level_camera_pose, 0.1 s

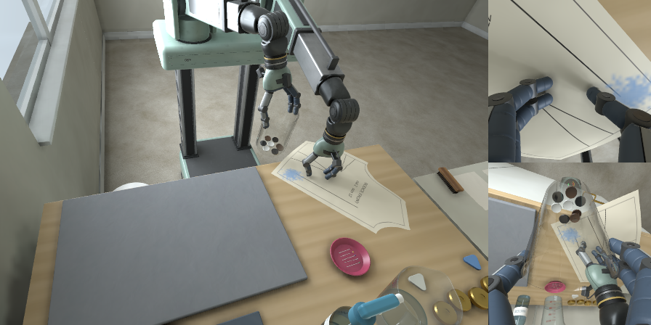R 153 494 680, 23 96 -17, 78 -7 63, 91, tips 0 -55 146, 12 53 147, -12 53 147. L 306 662 617, 0 100 -1, -100 0 -3, 42, tips 0 30 145, 12 -29 146, -12 -29 146. Camera 679, 7 72 69, 100 -9 0
R538624420523596483578493563091t500500500i500500500m500500500 L576666404500600499400500497042t500500500i500500500m500500500

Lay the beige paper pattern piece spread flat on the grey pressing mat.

R539623402524592468582498557076t500532497i500471498m500471498 L577666406500600499404499473042i500499500m500501500
